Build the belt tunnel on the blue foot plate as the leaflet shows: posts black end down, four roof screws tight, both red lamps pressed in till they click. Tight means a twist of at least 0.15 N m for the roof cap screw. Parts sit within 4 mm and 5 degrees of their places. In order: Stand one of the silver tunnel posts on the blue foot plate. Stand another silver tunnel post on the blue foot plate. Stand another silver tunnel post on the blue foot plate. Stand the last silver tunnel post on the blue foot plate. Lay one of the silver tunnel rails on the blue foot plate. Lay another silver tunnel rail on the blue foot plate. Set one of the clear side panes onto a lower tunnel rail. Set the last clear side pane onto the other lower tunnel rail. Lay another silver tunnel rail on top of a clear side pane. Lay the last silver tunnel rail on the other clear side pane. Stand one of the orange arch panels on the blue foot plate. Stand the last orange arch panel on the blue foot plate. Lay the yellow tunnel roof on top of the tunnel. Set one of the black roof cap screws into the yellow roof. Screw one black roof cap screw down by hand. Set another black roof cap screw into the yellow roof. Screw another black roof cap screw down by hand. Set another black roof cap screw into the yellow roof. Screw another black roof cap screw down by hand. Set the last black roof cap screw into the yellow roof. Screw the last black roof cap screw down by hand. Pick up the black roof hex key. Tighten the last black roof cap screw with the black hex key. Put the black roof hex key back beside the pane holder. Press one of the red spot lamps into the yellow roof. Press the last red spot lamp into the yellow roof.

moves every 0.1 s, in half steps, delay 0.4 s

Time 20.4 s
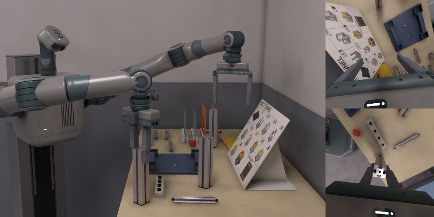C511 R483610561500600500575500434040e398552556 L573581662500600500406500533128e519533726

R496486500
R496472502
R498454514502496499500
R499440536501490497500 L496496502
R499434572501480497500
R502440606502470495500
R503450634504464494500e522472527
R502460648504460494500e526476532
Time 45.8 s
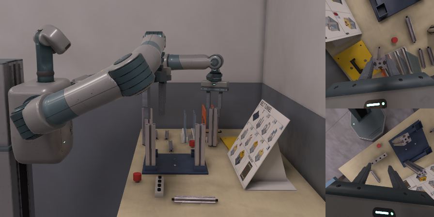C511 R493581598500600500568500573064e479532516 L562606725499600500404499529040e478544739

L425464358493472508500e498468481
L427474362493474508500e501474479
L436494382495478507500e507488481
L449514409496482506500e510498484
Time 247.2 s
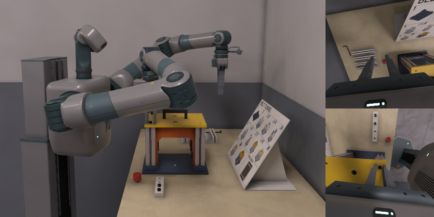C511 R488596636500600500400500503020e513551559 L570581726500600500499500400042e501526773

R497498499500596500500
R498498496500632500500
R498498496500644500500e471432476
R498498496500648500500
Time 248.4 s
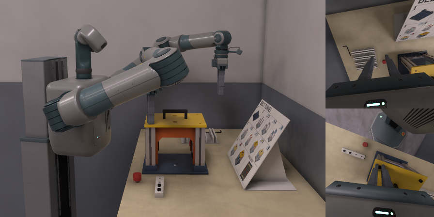C511 R488596636500600500502500600012e502526553 L570581726500600500499500400042e501526773

R497500499500650500500e445424511
R497500499500650500500
R499500498500650500500e439424521
R499500498500650500500
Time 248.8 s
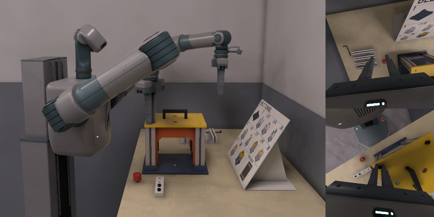C511 R488596636500600500577500564012e494514553 L570581726500600500499500400042e501527773

R499500498499650498500
R499500498499650498500e429424541
R496500497499652498500
R496500497500652500500
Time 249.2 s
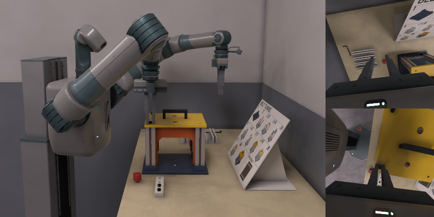C511 R488596637499600500600501494012e487504555 L570581726500600500499500400042e501526773

R496500497498650501500e418432564
R496500497498650501500
R496502497498650501500
R497502499497650499500
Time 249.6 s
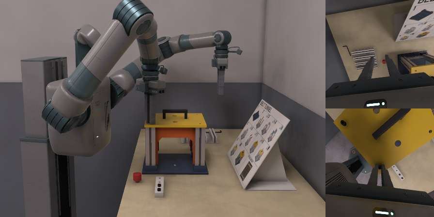C511 R488596637500600501552501414012e472489563 L570581726500600500499500400042e501526773

R497502499499642498500
R497500499499604498500
hold
hold
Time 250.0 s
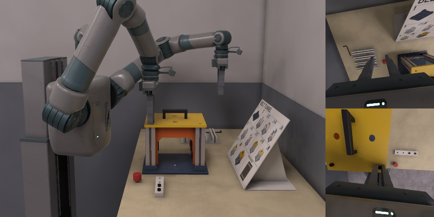C511 R488596636499600500469500405012e458478574 L570581726500600500499500400042e501526773

hold
R497500499500500500500
hold
R496502500500472500510e535516472
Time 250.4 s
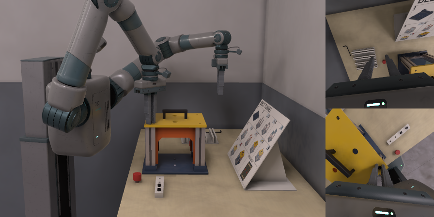C511 R488596636500600500424500436012e450475582 L570581726500600500499500400042e501526773

R497502499500426500508
R497502499500382500500
R499502498500356500500
R499502498500348500500
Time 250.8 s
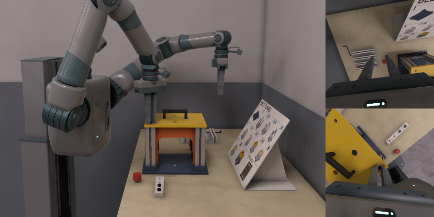C511 R488596636500600500425500434022e451475581 L570581726500600500499500400042e501526773

R497500499500346500500
R497500499500346500500
R497502499500344500500
R496502497501344502500e588584453
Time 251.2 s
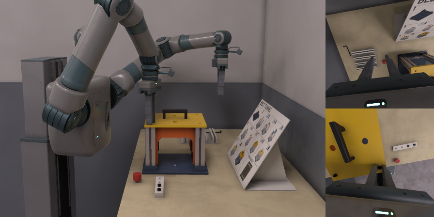C511 R488596636500600500487500401020e465483568 L570581725500600500499500400042e501526773

R498500496501344502500
R496500497500346500500
R497502499500346500500e570586475
R498500501500346500500
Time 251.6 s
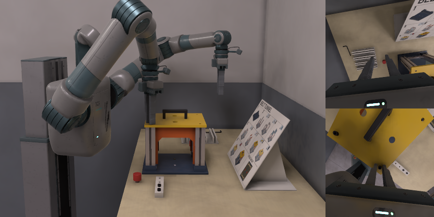C511 R488596637500600500569500428020e480496559 L570581726500600500499500400042e501526773

R498502501500344500500e562584486
R499500498500344500500
R496500497500344500500e555582494
R496500497500346500500
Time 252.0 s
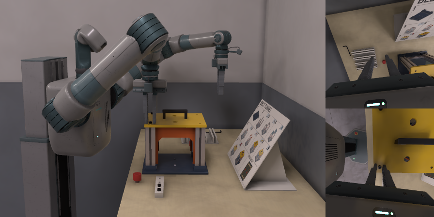C511 R488596636500600500600500508020e491509554 L570581726500600500499500400042e501527773

R497500499500346500500e548580503
R497500499500350500500e536564505
R499500498500358500500e529556506
R499500498500362500500
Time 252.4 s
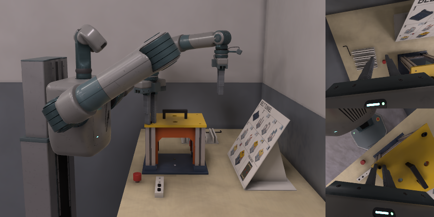C511 R488596636500600500557500582020e500522553 L570581726500600500499500400042e501526773

R499500498500360500500e532566511
R497500499500364500500
R497502499500402500500
R497500499500446500500
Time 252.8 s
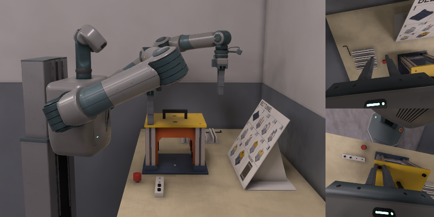C511 R488596636500600500487500599020e504530553 L570581726500600500499500400042e501527773

hold
hold
hold
R497500499500508500480
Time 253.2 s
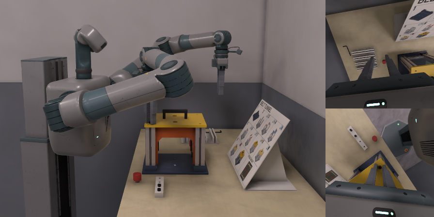C511 R488596636500600500425500567020e510541556 L570581726500600500499500400042e501526773

R497500499500544500500
R497502499500586500500e481458487
R497502499500618500500
R497502499500634500500
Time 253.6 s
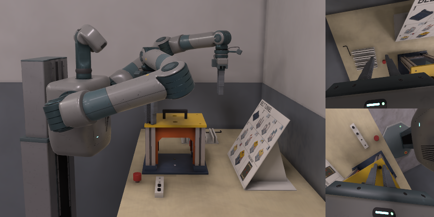C511 R488596636500600500424500565019e510541556 L570581726500600500499500400042e501526773

R497502499500638500500e465434488
R497502499500640500500
R496502497500638500500
R497502499500638500500e459434498
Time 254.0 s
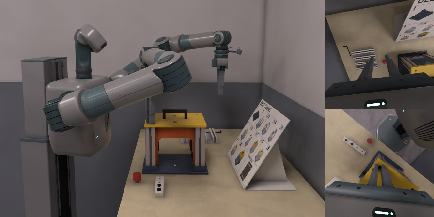C511 R488596636500600500461500592012e507536554 L570581726500600500499500400042e501526773

R497502499500640500500
R497502499500640500500
R499502498500640500500e452430507
R499502498500634500500
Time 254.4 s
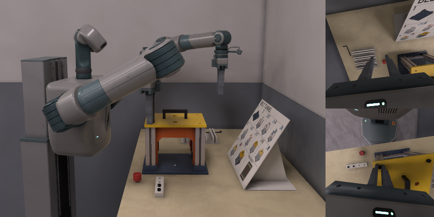C511 R488596636500600500547500588012e500522553 L570581726500600500499500400042e501527773

R499502498500610500500
R498502496500582500500
R498502496500560500500
R498502496500550500500
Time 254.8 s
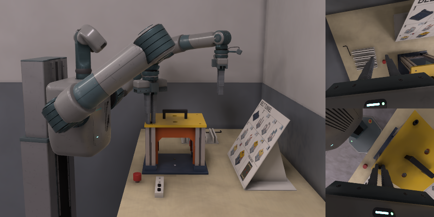C511 R488596637500600500593500538012e494513553 L570581726500600500499500400042e501527773

R498502496500548500500e479474512
R498502496500546500500
R498502496498546501500
R498502496498546501500
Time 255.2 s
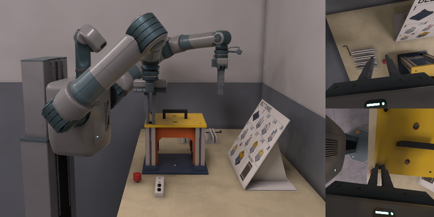C511 R488596637500600501599500487012e487504555 L570581726500600500499500400042e501526773

R496502497500546500500
R496502497500546500500
R496502497500546500500
R496502497500550500500
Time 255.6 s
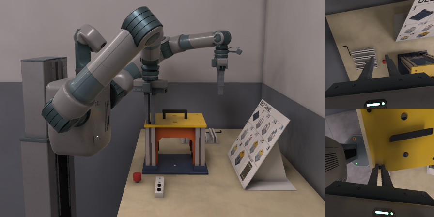C511 R488596637500600500592500462012e484500556 L570581726500600500499500400042e501526773

R496502497498574501500e464462526
R496502497498596501500
R496502497500588500500
R496502497500564500500
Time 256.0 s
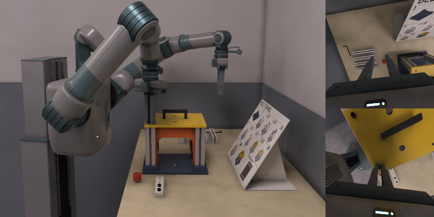C511 R488596637500600500579500438012e480496558 L570581726500600500499500400042e501526773

R496502497500540500500
R496502497500530500500
R496502497500526500500
R496502497500526500500
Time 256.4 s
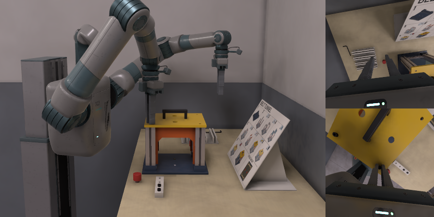C511 R488596637500600500546501411012e474490561 L570581726500600500499500400042e501526773

R496502497500538500500
R497502499500552500500
R497502499498550501500
R497502499498540501500
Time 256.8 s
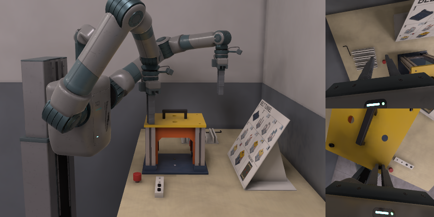C511 R488596636500600500527500404012e470487564 L570581726500600500499500400042e501526773

R496502500500530500500
R496502500500526500500
R496502500500526500500
R496502500500528500500
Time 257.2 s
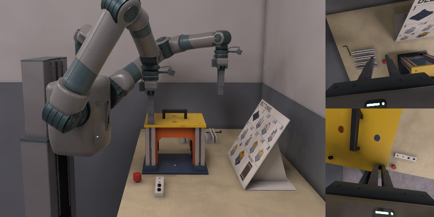C511 R488596636500600500501500400012e466484567 L570581726500600500499500400042e501526773

R496502500500540500500e477484527
R496502500500552500500
R497502499500550500500
R497502499500540500500e492494515
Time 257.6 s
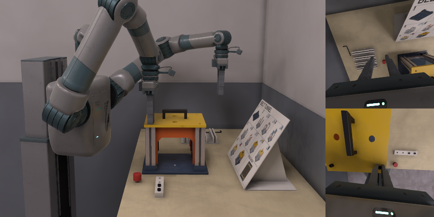C511 R488596636500600500485500401012e464482569 L570581726500600500499500400042e501526773

R497498499500500500500e504502500
hold
hold
hold
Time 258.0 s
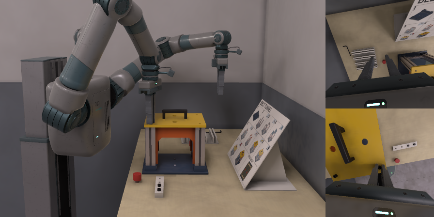C511 R488596636500600500460500408012e459479573 L570581726500600500499500400042e501526773

hold
R497498499500498500514
hold
hold
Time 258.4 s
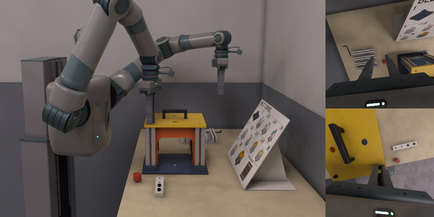C511 R488596636500600500464500407012e460480573 L570581726500600500499500400042e501526773

R497492499
R499478498
R499458494502496499500
R498436487502490499500
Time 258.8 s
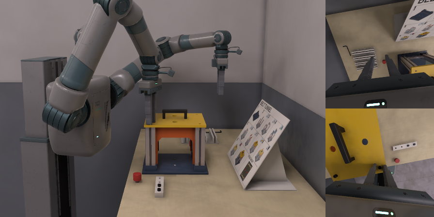C511 R488596636500600500465500406026e460480573 L570581726500600500499500400042e501526773

R502442468500468500500
R508468443500438500500
R515510415500410500500
R519544397500390500500e561578373
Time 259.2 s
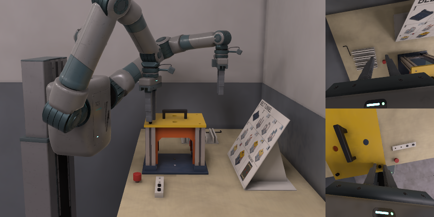C511 R488592636500600500466500406026e459479571 L570581726500600500499500400042e501526773

R520572388500380500500e566594370
R519588387499376498500e564608371
R519598387499374498500e558620372
R518606385499374498500e547628375
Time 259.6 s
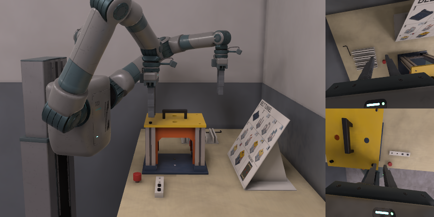C511 R490588627500600500502500400026e461483557 L570581726500600500499500400042e501526773

R520616388499378498500e537632382
R517624392499382498500e526634392
R516626408499398498500e522626412
R511622426499418498500e518610436
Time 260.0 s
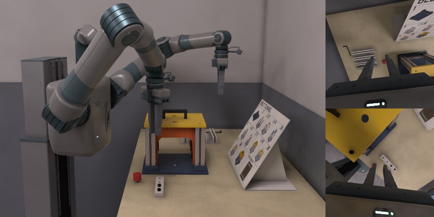C511 R495605606500600501573500432026e473505529 L570581726500600500499500400042e501527773

R507602450497444499500
R501576470497468499500
R500546487
hold
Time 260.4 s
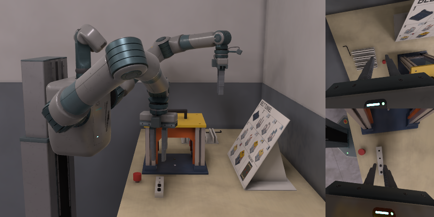C511 R498625590500600501599500485026e476526513 L570581725500600500499500400042e501527774

hold
hold
R497500499
hold
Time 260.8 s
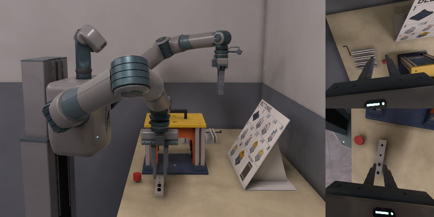C511 R498635586500600500600500499026e479534511 L570581726500600500499500400042e501527773

hold
R497506499
R496512500
R496524500503500501500
R496532500
R497532499
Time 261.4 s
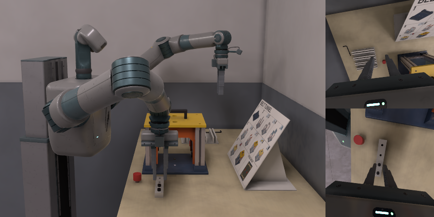C511 R498636586500600500600500499026e479534511 L570581726500600500499500400042e501527773

R497524499500500500500
R497514499
hold
hold
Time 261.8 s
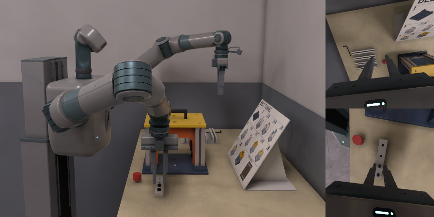C511 R498641586500600501600500499026e481538511 L570581726500600500499500400042e501527773

R497500499500500500474
hold
hold
hold
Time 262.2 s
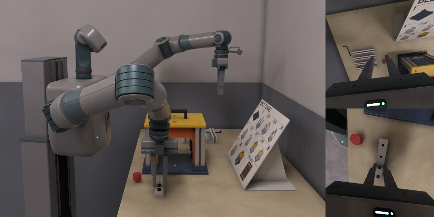C511 R498642586500600500600500499026e482539511 L570581726500600500499500400042e501527773

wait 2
R497486499
R497470499
R500444500500498500500e478462500
R504418505500492500500e473446504
R518394523500472500500e480438518
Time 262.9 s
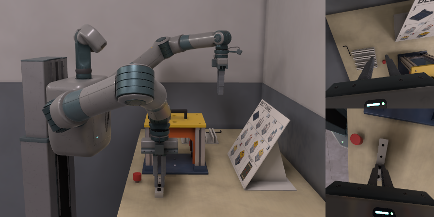C511 R498643586500600500600500499012e482539511 L570581726500600500499500400042e501527773

R532380542500448500500e495440531
R548378563500424500500e515448550
R559380576500408500500e532460562
R569388587500396500500e547474570
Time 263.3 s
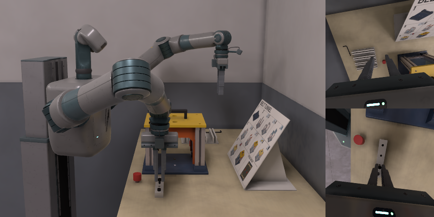C511 R498633587500600500600500502012e477531511 L570581726500600500499500400042e501526773

R573392591502388499500e555484578
R575400595502384499500e563494585
R578404598502380499500e566500590
R579410600501380497500
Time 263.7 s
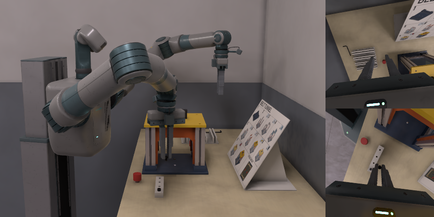C511 R507613597500600500590500543012e481523521 L570581726500600500499500400042e501527773

R579416600501378497500
R578428598501380497500
R576444594499384498500e563524607
R566476581499398498500e555530596
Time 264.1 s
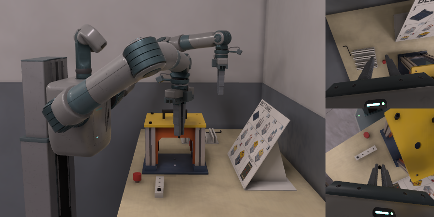C511 R518598610499600500552500585012e488522531 L570581726500600500499500400042e501527773

R554508565499418498500e545536576
R533530542501448497500e532536544
R517536521501472497500
R505524506
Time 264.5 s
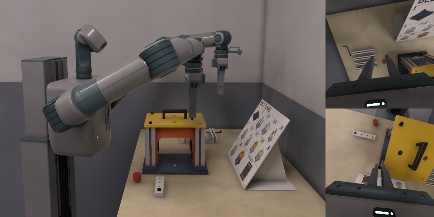C511 R532585629499600500479500598012e501525552 L570581726500600500499500400042e501526773

hold
R497504499
hold
hold
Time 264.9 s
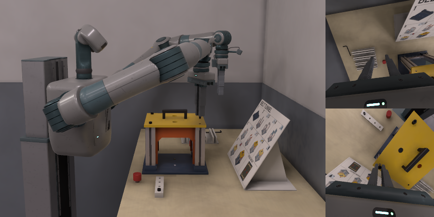C511 R538588636500600500452500588012e505529557 L570581726500600500499500400042e501526773

hold
hold
hold
R498496496
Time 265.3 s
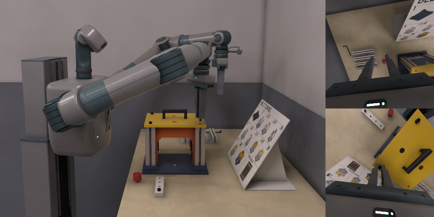C511 R538590636500600500450500587012e506530557 L570581726500600500499500400042e501526773

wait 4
R496502497
R495508498
R495512498
R495512498
R496512497
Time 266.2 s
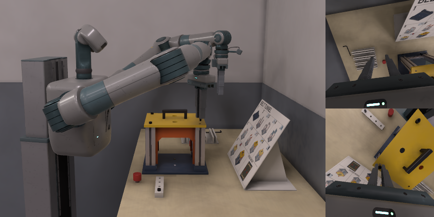C511 R538590636500600500450500587012e506530557 L570581726500600500499500400042e501526773

R496510497
R497508499
R497506499
hold
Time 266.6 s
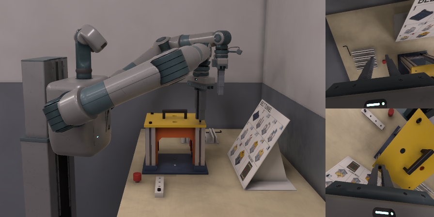C511 R538592635500600500450500587012e506531556 L570581726500600500499500400042e501526773

R496502497
R499500498
R499500498
R497500499
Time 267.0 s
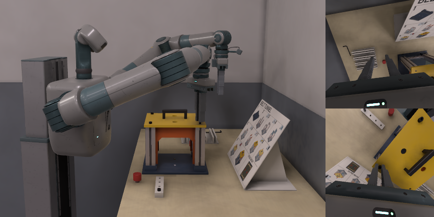C511 R538594635500600500450500587012e506532556 L570581726500600500499500400042e501526773

R496502500
hold
hold
R497504499501500502500
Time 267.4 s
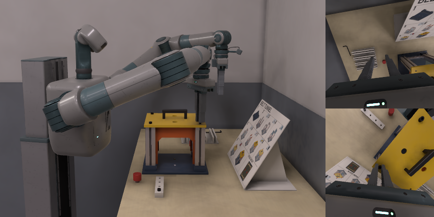C511 R538594635500600500450500587012e506532556 L570581726500600500499500400042e501526773

R497506499
hold
hold
R497496499
R497486499
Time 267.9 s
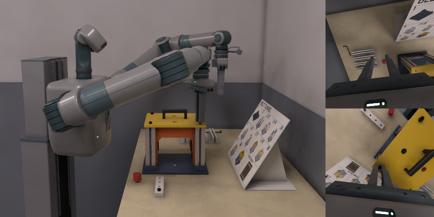C511 R538594635500600500450500587012e507532556 L570581726500600500499500400042e501526773

R497476499
R496470497
R496478497
R496488497
hold
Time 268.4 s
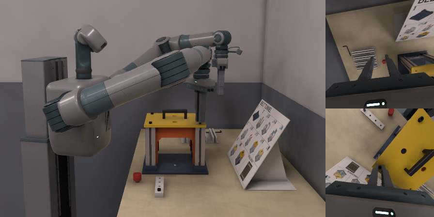C511 R538593635500600500450499587012e506532556 L570581726500600500499500400042e501527773

hold
hold
R497502499
R497506499499500498500
